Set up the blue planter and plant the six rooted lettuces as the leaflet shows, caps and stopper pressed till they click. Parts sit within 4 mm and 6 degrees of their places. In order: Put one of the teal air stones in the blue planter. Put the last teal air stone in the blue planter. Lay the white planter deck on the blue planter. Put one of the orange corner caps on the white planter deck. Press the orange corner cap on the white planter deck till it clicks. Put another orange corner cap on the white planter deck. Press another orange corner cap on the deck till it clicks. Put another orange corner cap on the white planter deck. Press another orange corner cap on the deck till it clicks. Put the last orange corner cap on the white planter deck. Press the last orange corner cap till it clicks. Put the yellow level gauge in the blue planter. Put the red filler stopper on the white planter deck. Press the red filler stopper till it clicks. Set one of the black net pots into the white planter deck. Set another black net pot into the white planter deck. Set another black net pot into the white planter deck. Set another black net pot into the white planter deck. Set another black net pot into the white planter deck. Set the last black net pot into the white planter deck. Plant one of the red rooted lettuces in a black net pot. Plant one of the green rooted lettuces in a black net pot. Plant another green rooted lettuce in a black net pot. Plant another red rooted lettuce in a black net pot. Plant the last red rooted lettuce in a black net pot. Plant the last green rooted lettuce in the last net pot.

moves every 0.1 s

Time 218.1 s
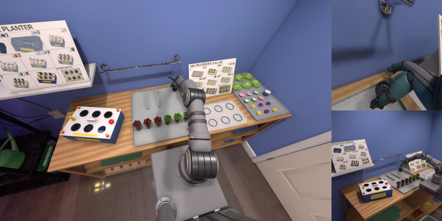C555 R526665444459583537566500575072t512497605i520581605m506581606e538593334 E487555

R516527511
R505520503
hold
hold
hold
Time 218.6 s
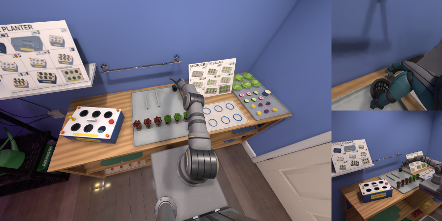C555 R528672445458583538568501573072t512497605i520581605m506581606e539602336 E487555

hold
hold
hold
R499499500
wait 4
Rt500499500i498502500m499495499
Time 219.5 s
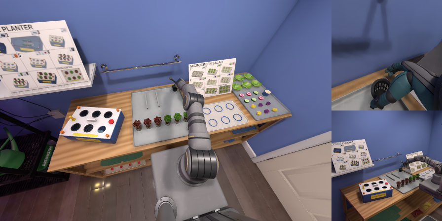C555 R528672445458583538568501573072t512497605i520581605m506581606e539602336 E487555

Rt500497500i496504500m499477493
Rt500495499i494506499m499463478
Rt500494499i494506499m500463462
hold
Rm500492479
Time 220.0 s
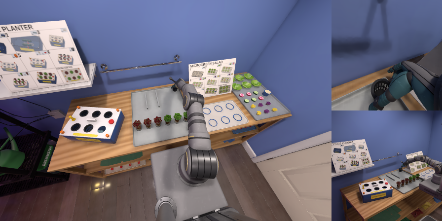C555 R528672445458583538568501573060t512490603i513588604m505538569e539602336 E487555

Rm501498494
Rm501499496
hold
Rm500500498
R500501500t500508501i500495501
R500504500501500500500t500509501
R500508500t500508501i500495501
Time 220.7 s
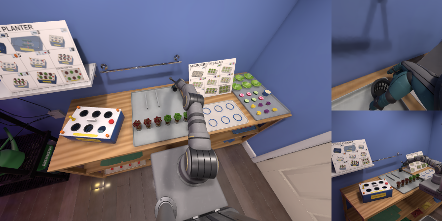C555 R528672445458583538568501573051t512496604i513582606m505537563e539602336 E487555

R500512500i500499499
R500511500i500501499
R500507500i500502499
Ri500503498
Ri500503498
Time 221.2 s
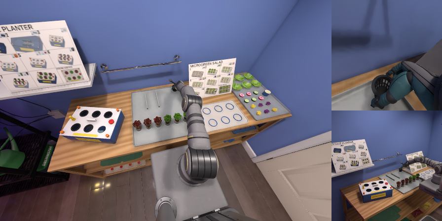C555 R528676446458582538568500573045t512499605i513577607m505537563e538606336 E487555

Rt500505500i500506498
Rt500507500i500508498
Rt500504500i500503499m500500499
Rt500499500i500505499
Rt500503500i500498499
Ri500494499
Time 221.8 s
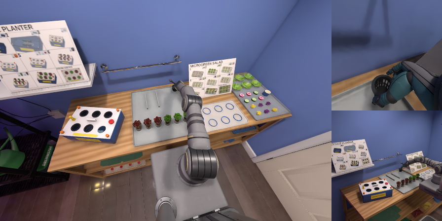C555 R528676446458582538568500573042t512504605i513581606m505537562e538606336 E487555

Ri500492499m500500501
Rt500503500i499493499
R501500500500500499500i500501500
Rt500507500i500498501m500500498
Rt501511500i501493501m500500497
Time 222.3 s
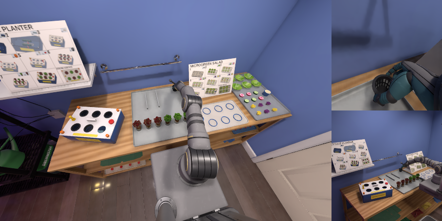C555 R528676446459583538568500573036t512508605i513575606m505537562e538606336 E487555

Rt501509499i501491500
Rt501508499i501489500m500500497
Rt500509499
Rt500510499i500489499m500500497
R500499499t500511499
hold
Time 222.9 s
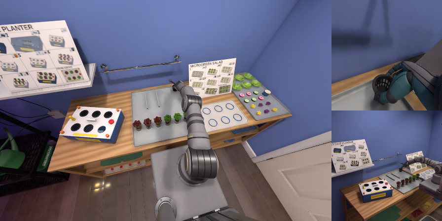C555 R528676445459583538568500573033t512509604i513573605m505537557e538606336 E487555

Ri501490500m500500497
hold
R500494500
R499480499t501510499m500501498
R493468494500498500500
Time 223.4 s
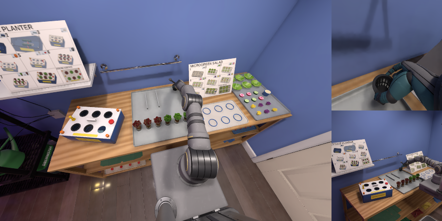C555 R528672445459583538568500573033t512510604i513574605m505537553e538603336 E487555

R480464483500494500500
R468470471500490500500
R460479463500488500500
R457487459500487500500
R455491458500487500500
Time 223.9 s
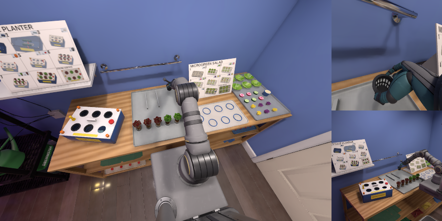C555 R512661431453582532555499584033t513510604i513574605m505538553e527581330 E487555

R455491458500487500500e455474473
R455490458500486500500e463478473
R455490458499486500500e471479473
R455491458499486500500e477481474
R454492459500486500500
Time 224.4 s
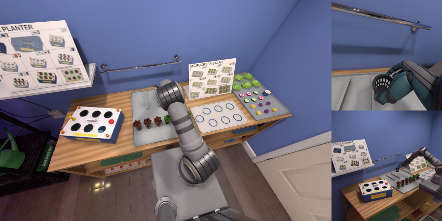C555 R491657411447582521536499593033t513510604i513574605m505538553e510571317 E487555

R454492459500486499500
R454491459500486499500
R455491459500486500500
R455491459500486500500
R455491459500486500500
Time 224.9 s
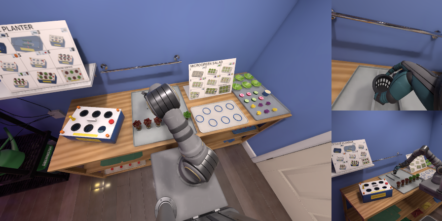C555 R469653392445583510514498599033t513510604i513574605m505538553e504564306 E487555

R455490459499486500500e494489478
R455490460499486500500e495490479
R455491460500486500500e496491481
R455491460500487500500e498492483
R455491459500486500500
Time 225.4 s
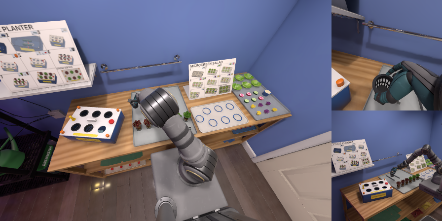C555 R448649373444583498493498600033t513510604i513574605m505538553e502559296 E487555

R455490460500486500500
R455490460500486500500
R455490460500487500500
R455491460500487500500
R455491459500486500500
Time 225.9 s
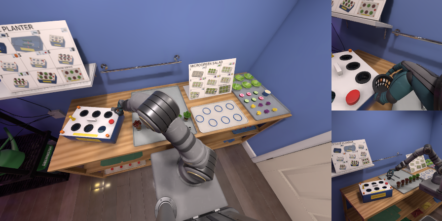C555 R426644353446583486471497596033t513510604i513574605m505538553e501557291 E487555

R455490460500486500500
R455490460500486500500e498503503
R455493460500487500500
R456499462500487501500
R463509467499489501500
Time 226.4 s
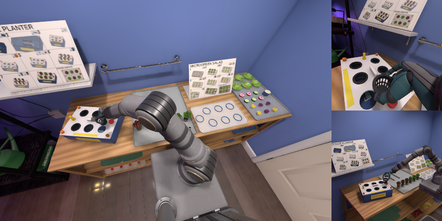C555 R405642334451584475451497587033t513510604i513574605m505538553e500559293 E487555

R477520479499492500500
R489523490500496500500
R497515498
hold
hold
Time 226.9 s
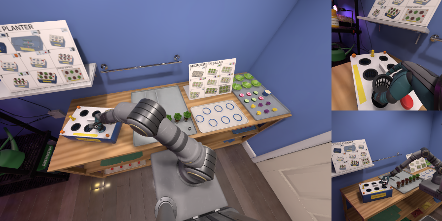C555 R401649330452584473447497585033t513510604i513574605m505538553e493564291 E487555

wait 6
R502499500
hold
hold
hold
R502502499499500500500
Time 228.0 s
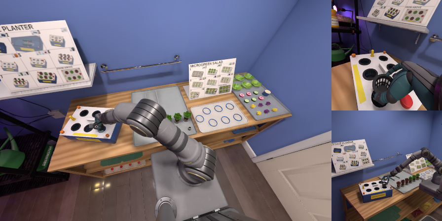C555 R401649330452584473447497585033t513510604i513574605m505538553e493564291 E487555

R502504498499500499500
R502508498499500499500
R502510499
R502517499
R501521499e485513490
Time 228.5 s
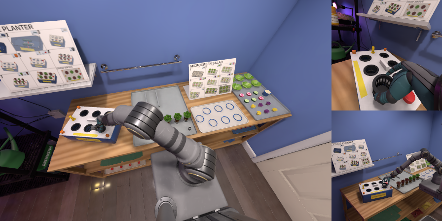C555 R402654329453584472447499585033t513510604i513574605m505538553e491566290 E487555

R500521500e485514491
R500516501t501507500i500492500e488511494
R501509501t500502500i500497500e493507496
R501505501t500499500i500501500e497503498
Rt500499500i500502500e499502499
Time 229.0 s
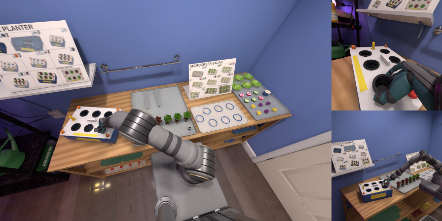C555 R402660329453584472447499585035t513508604i513575605m505538553e486570287 E487555

R501501500t499498500i500502500
Rt499497500i500502500
Rt499492500i500504500m500500501
Rt499490500i500504500m500499505
Rt499490500i500502500m500500505
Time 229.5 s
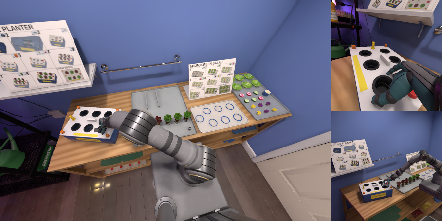C555 R402660329453584472447499585044t514502605i513580605m505537556e486570287 E487555

Rt498493499i500499500m500500505
Ri500498500m500500505
hold
Rt498499500
Rt498500500m500500501
Rt497501500m500500501
hold
R500498500500500500500t497502500
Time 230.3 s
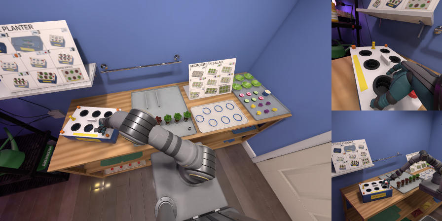C555 R402660329453584472447499585047t513497604i513578605m505537562e486570287 E487555

R501492501
R501484501t498503500
R501479501t500502500
R500481501t502501500
R500487501
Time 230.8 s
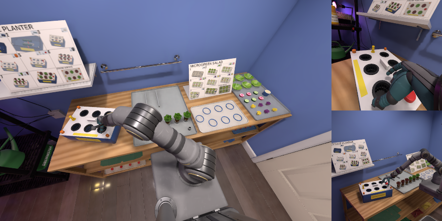C555 R402654329453584472447499585045t512500604i513578605m505537562e490566289 E487555

hold
hold
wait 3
B499502500
B498509500
B496520500
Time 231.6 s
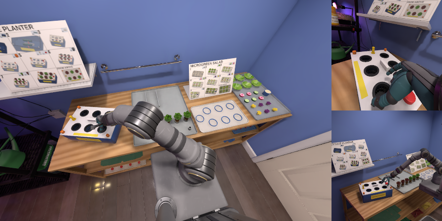C555 R401653329453584472447499585045t513500604i513578605m505537562e490566290 E487555

B494531500
B491541500
B489550500
B488557499
B487562499
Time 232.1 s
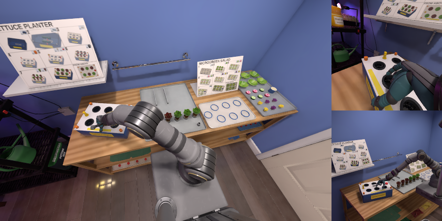C555 R401653329453584472447499585045t513500604i513578605m505537562e491566290 E487555

B486565500
B485567500
B485568499
B485567499
B486563500
